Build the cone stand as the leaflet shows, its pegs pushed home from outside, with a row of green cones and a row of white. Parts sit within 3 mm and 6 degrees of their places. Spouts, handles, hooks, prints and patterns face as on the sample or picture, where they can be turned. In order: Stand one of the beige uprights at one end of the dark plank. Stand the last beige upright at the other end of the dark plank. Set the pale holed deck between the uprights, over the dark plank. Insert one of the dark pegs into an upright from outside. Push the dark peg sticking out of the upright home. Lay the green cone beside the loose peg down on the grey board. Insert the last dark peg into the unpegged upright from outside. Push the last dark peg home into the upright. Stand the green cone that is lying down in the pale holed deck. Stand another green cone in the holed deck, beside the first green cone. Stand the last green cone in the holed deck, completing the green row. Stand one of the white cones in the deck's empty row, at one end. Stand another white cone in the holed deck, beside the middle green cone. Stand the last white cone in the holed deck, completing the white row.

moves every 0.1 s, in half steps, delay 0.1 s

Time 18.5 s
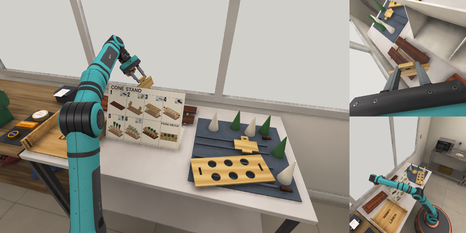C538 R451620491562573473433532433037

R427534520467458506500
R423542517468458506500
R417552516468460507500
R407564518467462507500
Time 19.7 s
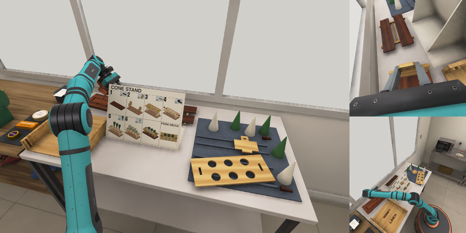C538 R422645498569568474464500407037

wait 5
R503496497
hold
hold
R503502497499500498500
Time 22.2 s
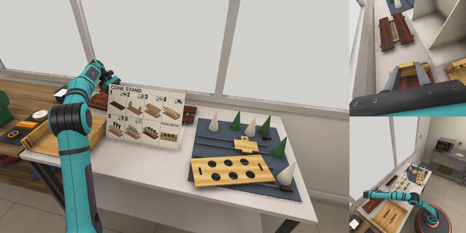C538 R422650497570566474464501407037

hold
R504516499
R504518499
R504518499
R504516499
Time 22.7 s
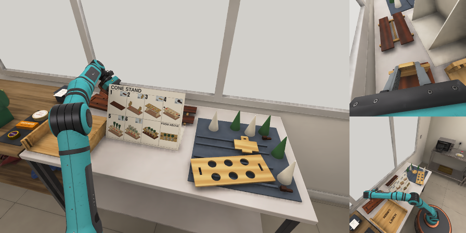C538 R422651498570566474464501407037

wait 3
R504514499
R504516499
R504518499
hold
hold
R504520499
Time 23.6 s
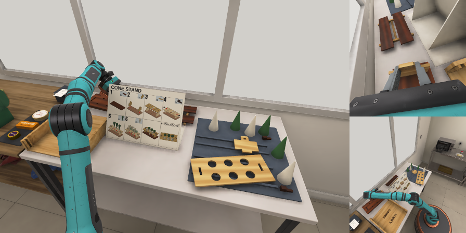C538 R422651498570566474464500407037

R506522498
hold
R506524498501500504500
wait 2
R503514497
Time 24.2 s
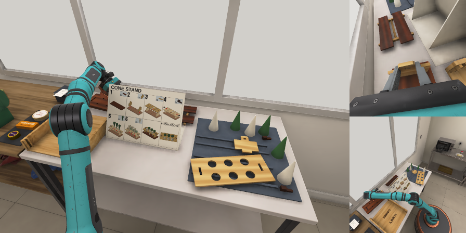C538 R422653498570566473464500407038

hold
R503512497
R503502497
R505494496
R505490496
R505490496501500502516
hold
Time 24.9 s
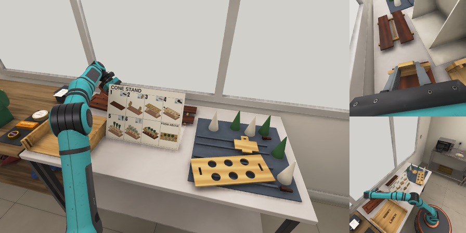C538 R423653498569567474465500407038

hold
hold
R501494497
hold
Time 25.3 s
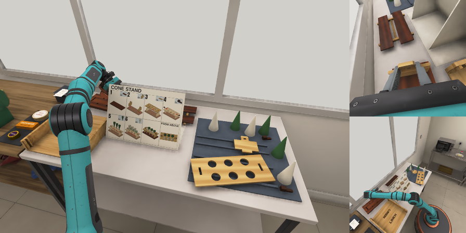C538 R423652497569567474464500407049

hold
hold
hold
R497482499
R496466501
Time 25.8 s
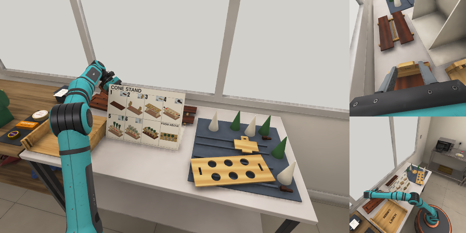C538 R423652497570567474464500407054

R505434502503502501500
R520408503506504500500
R554392502513510500500
R582388498518516498529
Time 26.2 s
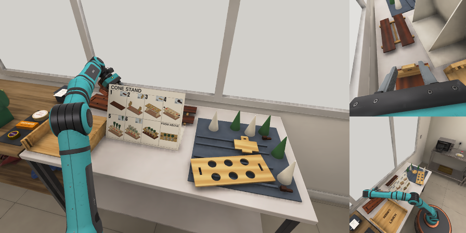C538 R423645498569567474464501407054

R604398493526524496500
R613412487533530496500
R614430481537534495500
R612446474539536494500
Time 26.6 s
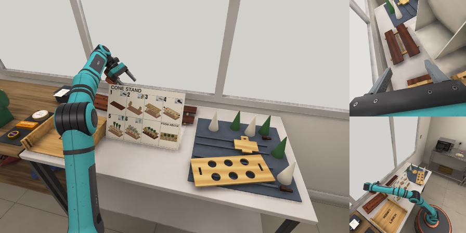C538 R436629498567570475454512412083

R611460468540538494500
R610468464539538494500
R608474462538538495500
R610480461537538496500
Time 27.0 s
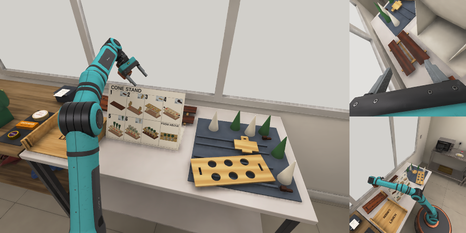C538 R453622494564573476439531427083

R608482458538538495500
R608484457538540495500
R608486455538540495500
R608488457537540497500
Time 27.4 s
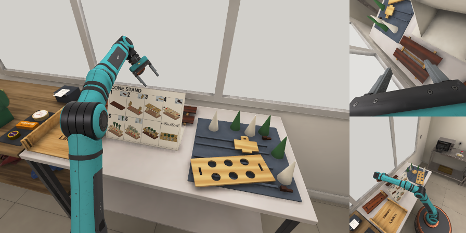C538 R470620488562576478427545449083

R607492456535540496500
R609492455536540496500
R608494454536542498500
R608494453535542497500
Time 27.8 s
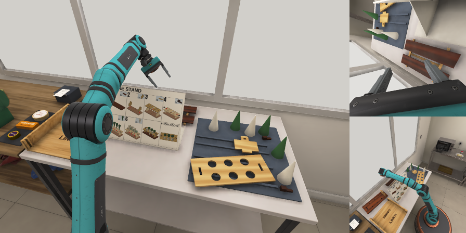C538 R486619482559579480419554475083

R607496453535542498500
R605498452533542498500
R604496453534542498500
R604496452534542499500
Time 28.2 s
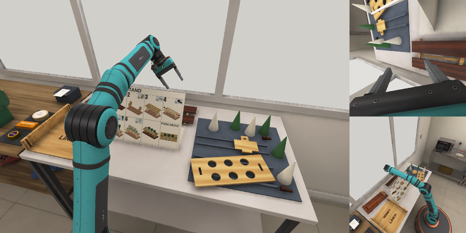C538 R504618474555582482418556507083

R605500452532544498500
R606502450533544499500
R604502450531544499500
R602502449532544500500
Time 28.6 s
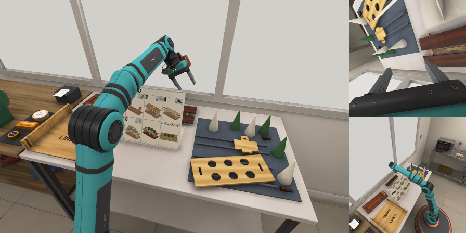C538 R519619468552584484422554532083

R601504447531546499500
R601508446531546500500
R601510444530546500500
R600514444527546500500
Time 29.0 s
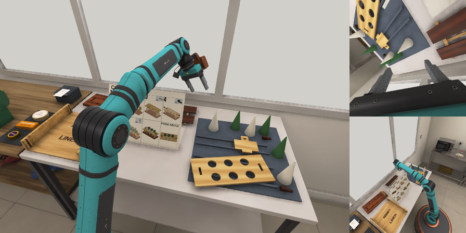C538 R536620460547587487435545561083

R597516443527546501500
R596520442528546500500
R593522439527546500500
R589526435528546501500
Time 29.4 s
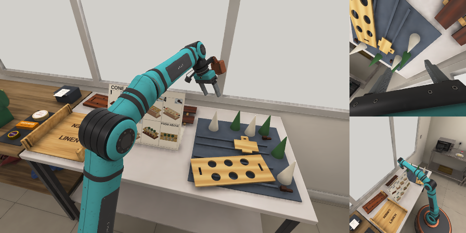C538 R552623451544589488452534581083

R585532434526548502500
R578540432525548502500
R571548428525548503500
R562558424525548501500
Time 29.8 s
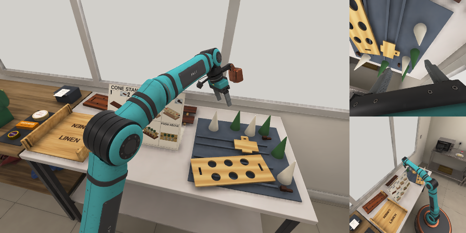C538 R564628443540591490472523593083

R546572420524548501500
R533584418524548502500
R524598412522544502500
R518606408520540503500
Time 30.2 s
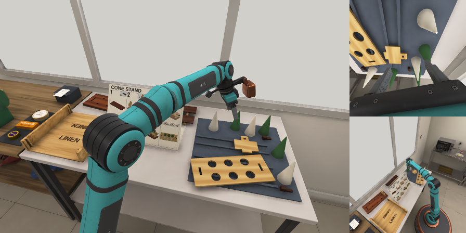C538 R572638431537593492496510599083

R517606411514530504500
R515598418510522501500
R513580442504512501500
R511558466
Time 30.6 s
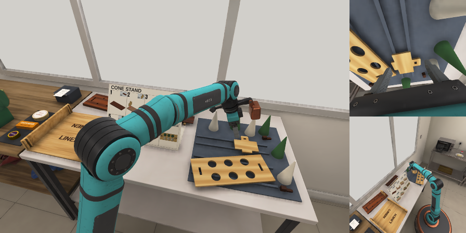C538 R576654418534594494515501599083

R505532485
R503516493
hold
hold
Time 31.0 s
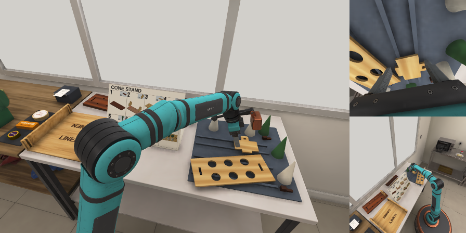C538 R577662414534594494517500599083

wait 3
R496496499
R494496501
hold
hold
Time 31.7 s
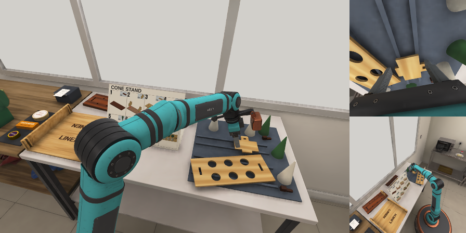C538 R577663414534594494517500599083

R498496498
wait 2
R502508498
R506520497
R510532498
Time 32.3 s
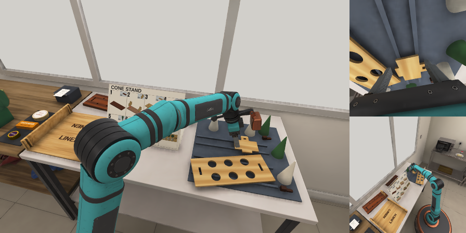C538 R577663414534594494517500599083

R512536498
R510534498
R508528497
hold
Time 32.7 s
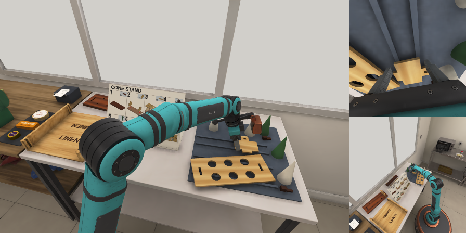C538 R579669413534594494517500599083

R502506498
hold
hold
R498498498502500500471
hold
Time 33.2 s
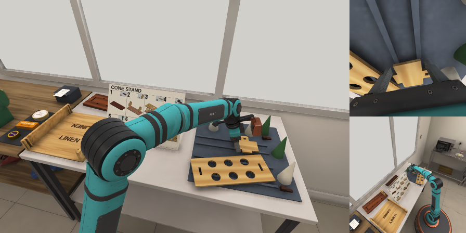C538 R580670413534594494517500599083

hold
R498496498500500500500
hold
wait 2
R498484500
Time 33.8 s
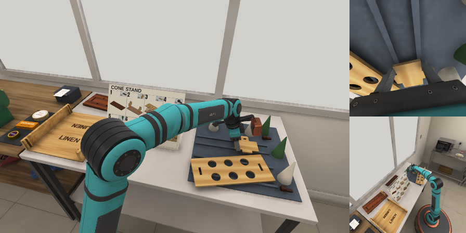C538 R579670413534594494517500599065

R497474496500498500500
R485464476500492500500
R471462452500482500500
R452470423502472500500
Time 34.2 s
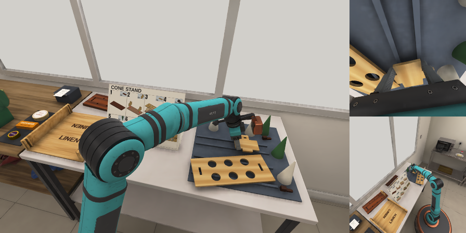C538 R578667411534594495514500599065

R439480402502464498500
R433490389500466498500
R431496388500472498500
R441502405
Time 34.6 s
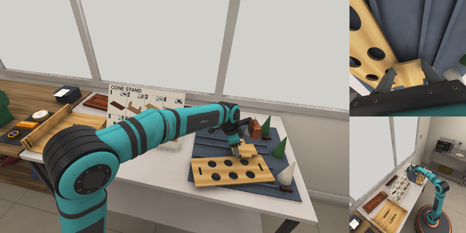C538 R570665398535594501498499600065

R454510425
R470516454
R485518475
R493512490
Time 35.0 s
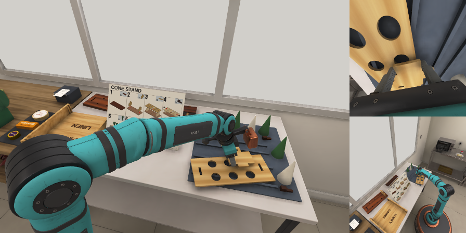C538 R563667387535594503493499600065

hold
hold
hold
hold
R498498498500498500517
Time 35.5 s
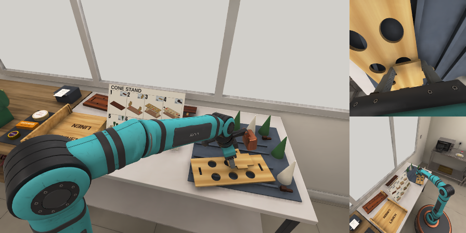C538 R563668386535594503493500600065

hold
hold
R498496500500500500500
hold
hold
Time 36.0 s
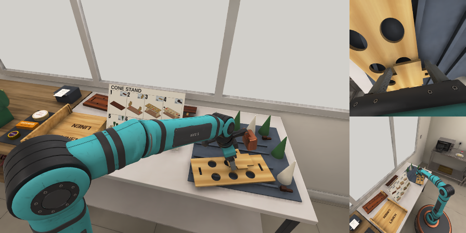C538 R563668386534594503492500600082

hold
R498484498500502500500
R498472498500504500500
R502468502498516502500
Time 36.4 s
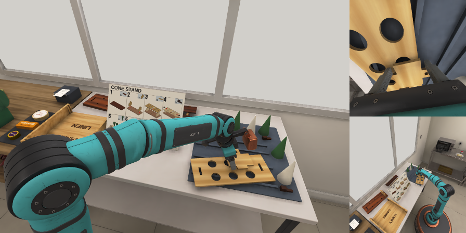C538 R563667386534594503493500600082

R506472506494528504500
R508482510490540506500
R508488512488548506471
R507490512486550505500
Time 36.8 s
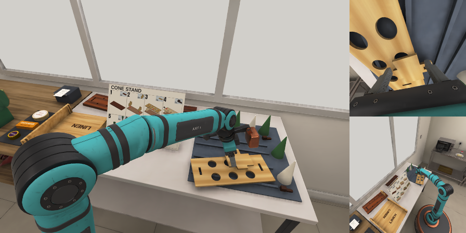C538 R564664387532595495507503600082

R507492509486552502500
R508492509486552501500
R509494510485552498500
R508494510484552497500
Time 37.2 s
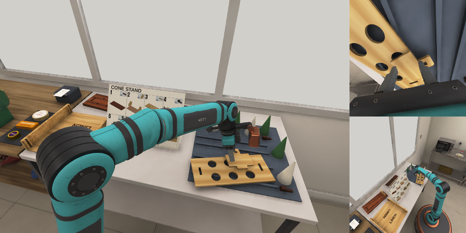C538 R566663389527594479537511592053

R506494510482550494500
R507492510483550493500
R506494510483550491500
R508492512482550488500
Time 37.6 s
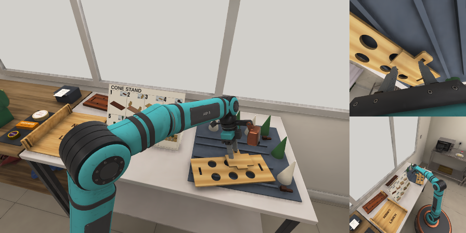C538 R567662391522591464560516578053

R507494512480548488500
R507492510479548486500
R507492510480546484500
R507492511478546482500
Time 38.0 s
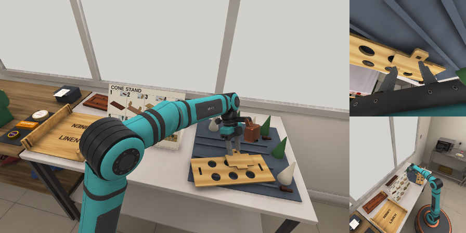C538 R569662393517585450579518558053

R506492512479546481500
R506494513478544479500
R508492511478544477500
R508492512475542476500
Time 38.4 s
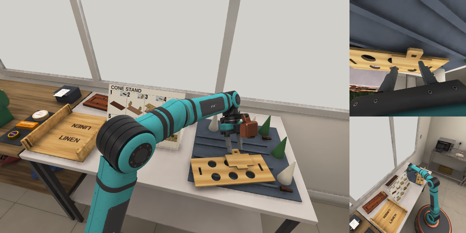C538 R570661395512577437592514536053

R507490511477540475500
R507492512478536475500
R508492512479532477500
R508496514483524483500
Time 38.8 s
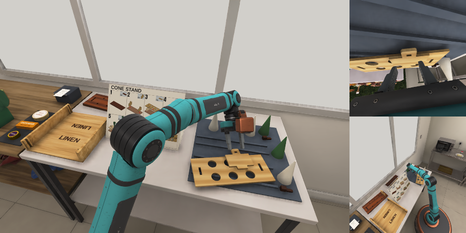C538 R571660396508569428598506517053

R507502511487516488500
hold
hold
R498498500500502498500
